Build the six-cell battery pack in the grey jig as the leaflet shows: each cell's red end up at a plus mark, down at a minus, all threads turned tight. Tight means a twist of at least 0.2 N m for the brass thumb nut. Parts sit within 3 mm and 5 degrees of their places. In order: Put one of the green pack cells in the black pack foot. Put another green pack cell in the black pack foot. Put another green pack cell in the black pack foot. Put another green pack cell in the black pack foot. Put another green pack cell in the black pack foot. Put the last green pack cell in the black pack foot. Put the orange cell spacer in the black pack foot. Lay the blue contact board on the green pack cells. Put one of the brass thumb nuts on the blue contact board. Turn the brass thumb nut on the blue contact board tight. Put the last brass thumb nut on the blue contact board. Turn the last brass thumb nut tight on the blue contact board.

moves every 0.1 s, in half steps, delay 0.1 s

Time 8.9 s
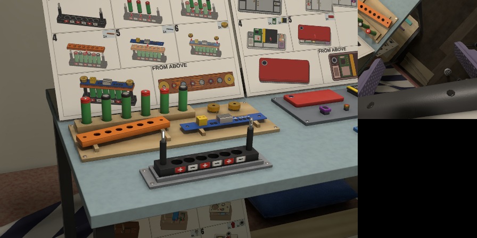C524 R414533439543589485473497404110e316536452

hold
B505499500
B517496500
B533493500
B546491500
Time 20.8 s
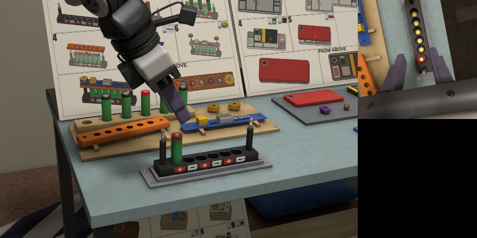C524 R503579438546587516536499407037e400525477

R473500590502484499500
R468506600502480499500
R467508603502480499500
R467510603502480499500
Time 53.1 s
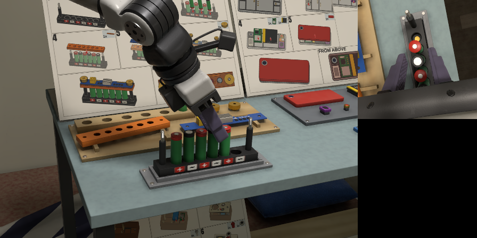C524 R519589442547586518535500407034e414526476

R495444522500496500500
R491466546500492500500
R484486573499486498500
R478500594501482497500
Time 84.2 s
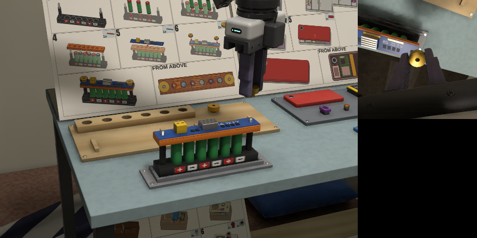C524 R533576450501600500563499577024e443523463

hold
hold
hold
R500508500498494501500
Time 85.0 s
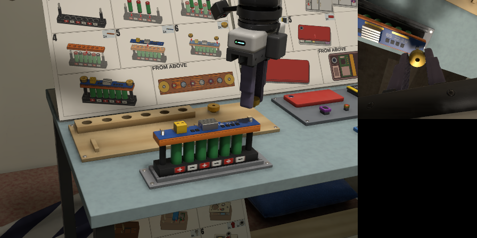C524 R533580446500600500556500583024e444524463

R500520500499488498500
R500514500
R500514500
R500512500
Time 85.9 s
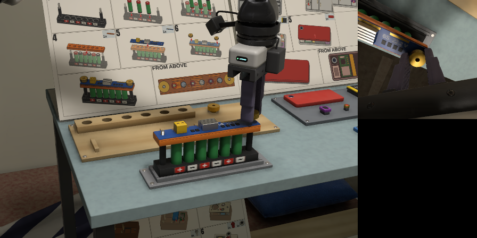C524 R533585446501600499549500587024e444526464

R500506500500612500500
R500506500500614500500
R500506500501614502500
R500506500500614500500
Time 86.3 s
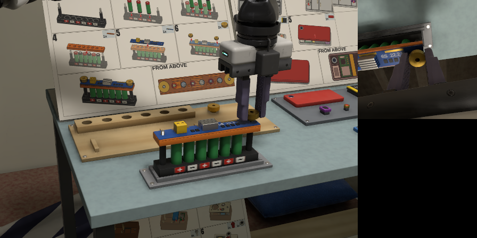C524 R533585446501600499595500532024e444529465

R499506498500614500500
R499506498500614500500
R499506498500614500500
R499506498500616500500e502520503
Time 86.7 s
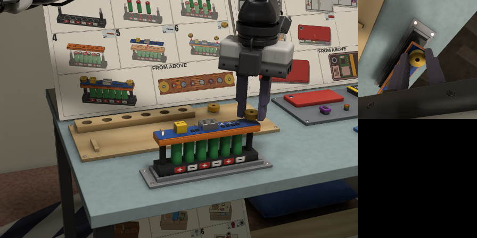C524 R533585446501600499587499452024e444531465

R499506498498616501500
R499506498498614501500
R499506498500614500500
R499506498500614500500
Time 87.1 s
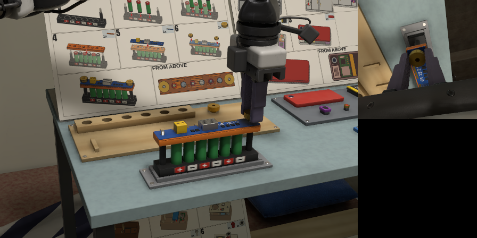C524 R533585446501600499523499403024e445534465

R499506498500614500500
R499506498501614502500
R497506499501614502500
R497506499500616500500
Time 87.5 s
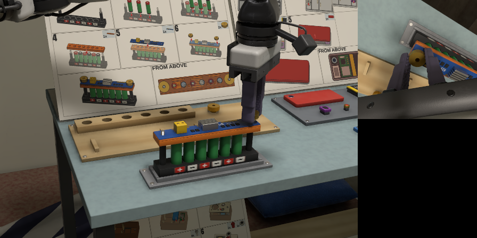C524 R533585446501600499444500417024e445535465

R499506498498616501500
R499506498501614502500
R499506498501614502500
R499506498498614501500
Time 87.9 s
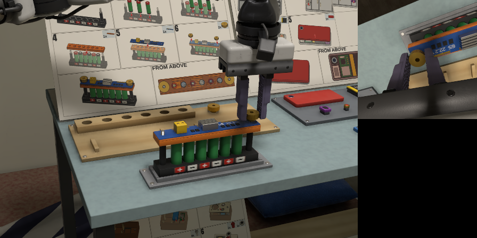C524 R533585446501600499401501486024e445536466

R500506500498614501500e503518501
R500506500500614500500
R500504500500614500500
R500504500500616500500
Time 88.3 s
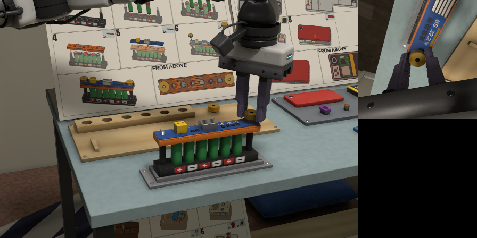C524 R533586446501600499423501564024e445538466

R500504500500616500500
R500504500500606500510
R500504500500568500508
hold
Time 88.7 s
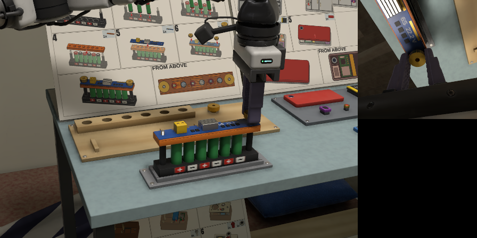C524 R533586446501600499493501600024e445539466

hold
hold
hold
R500500500500494500500
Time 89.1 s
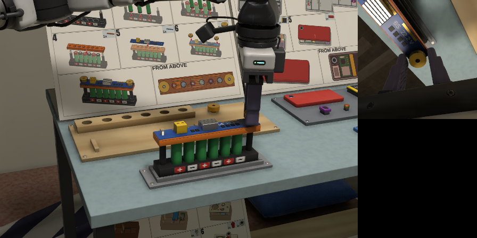C524 R533586446500600499505501600032e445539466

R500500500500456500500
R500500500500414500500
R500500500500392500500
R499500498500388500500
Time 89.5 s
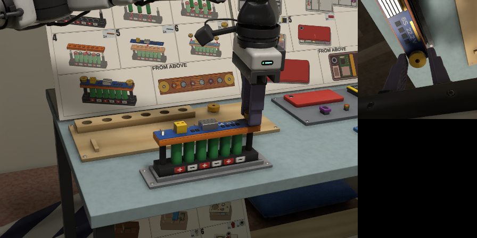C524 R533586446501600499473501596032e445539466

R502500499500388500500
R500500500500390500500
R500500500500390500500e500502500
R500500500500388500500
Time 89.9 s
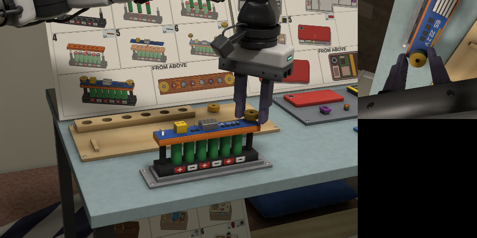C524 R533586446501600499411501546032e445537466

R500500500498388501500
R500500500498388501500
R500500500500388500500
R500500500500388500500
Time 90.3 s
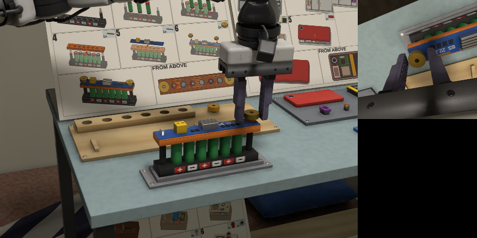C524 R533586446500600499406500466032e445537466

R500500500500390500500
R500500500500390500500
R500500500500388500500
R501500502500388500500
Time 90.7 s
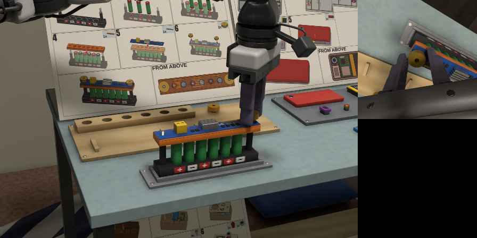C524 R533586446501600499461499408032e445535466

R501500502500388500500
R500500500500388500500
R500500500501390502500
R500500500501390502500
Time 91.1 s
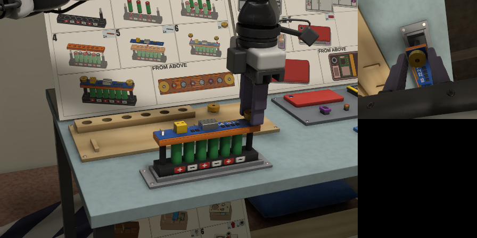C524 R533586446501600499541499409032e445533465

R500500500500388500500e500498500
R498500501500388500500
R498500501500388500500
R500500500500388500500
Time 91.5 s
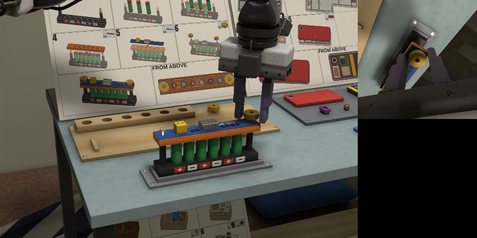C524 R533586446500600499595499468032e445532465

R500500500500390500500
R500500500500390500500
R498500501500388500500
R498500501500396500500
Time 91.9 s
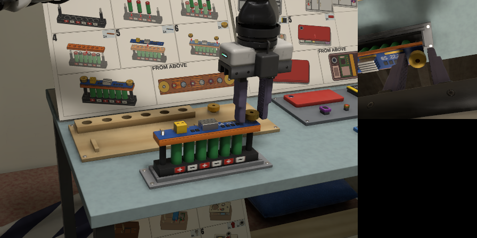C524 R533586446501600499588500547032e444529465

R500500500500434500500
hold
hold
R500500500500500500500
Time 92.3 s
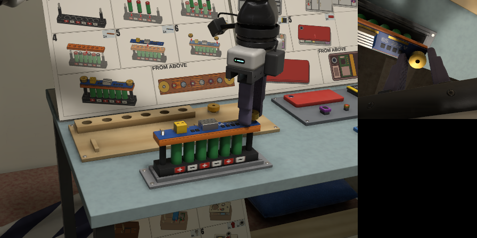C524 R533586446501600499554500584032e444527464

hold
hold
R502500499500500500468
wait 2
R500500500500508500500
R500500500500546500500
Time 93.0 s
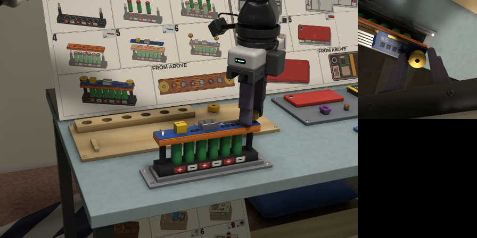C524 R533586446501600499554500584032e444527464

R500500500500588500500
R500500500500608500500
R500500500500610500500
R500500500500612500500
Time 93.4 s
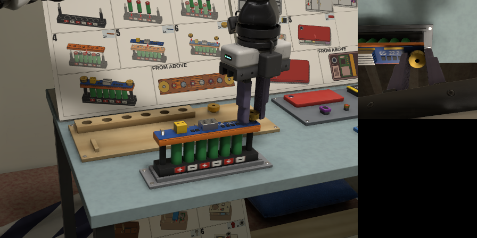C524 R533586446501600499589500545024e444529465

R500500500500612500500
R499500498500612500500
R499500498500612500500e499516503
R499500498500612500500
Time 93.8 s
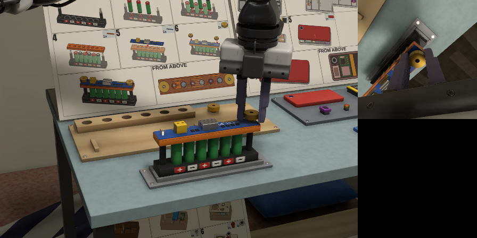C524 R533586446500600499594499465024e445531465

R500500500500610500500
R499498498500610500500
R499498498500612500500
R500500500500612500500
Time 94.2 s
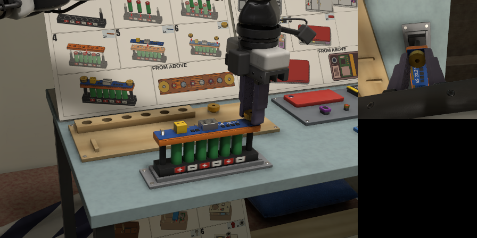C524 R533586446500600499539499408024e445534465

R500500500500612500500
R500498500500612500500
R500498500500612500500
R500498500500612500500
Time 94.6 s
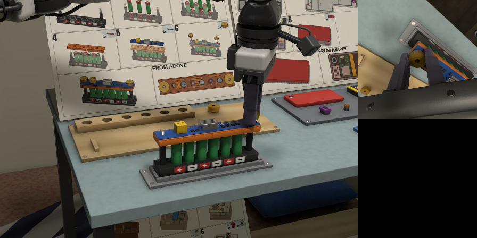C524 R533586446500600499458500409024e445535465

R500498500500612500500
R500498500500612500500
R500498500500610500500e503514501
R500498500500610500500
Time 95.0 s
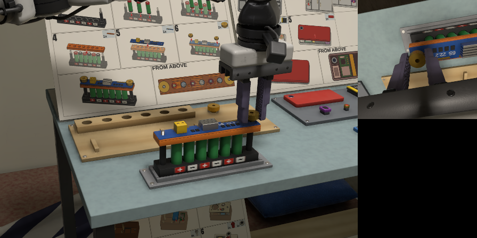C524 R533586446501600499405500469024e445536466

R499498498500612500500
R499498498500612500500
R500498500500612500500
R500498500498612501500
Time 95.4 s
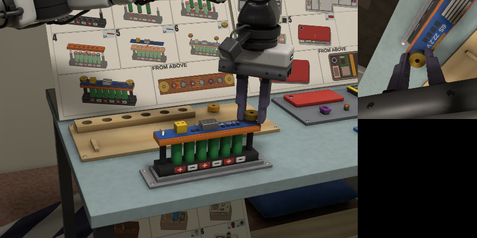C524 R533586446501600499413501548024e445538466

R500498500500612500500
R500498500500612500500
R500498500500604500510
R502498499500566500508
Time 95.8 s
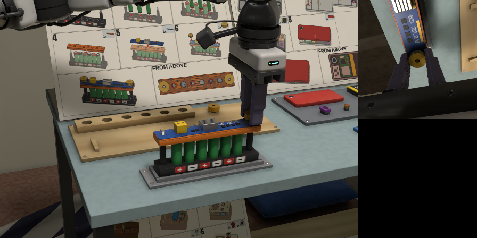C524 R533586446500600499476501597024e445539466

hold
hold
R498500501500492500500
R498500501500454500500
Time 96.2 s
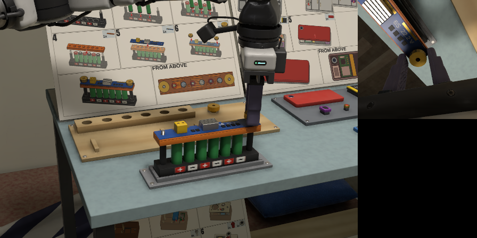C524 R534586446500600499505501600032e446539466

R500500500500414500500
R500500500500392500500
R500500500500388500500e500500500
R500500500500388500500
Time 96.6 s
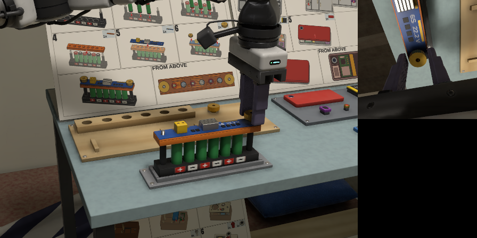C524 R533586446501600499454501589032e445538466

R500502500500390500500
R500500500500390500500
R500500500500388500500
R500500500500388500500
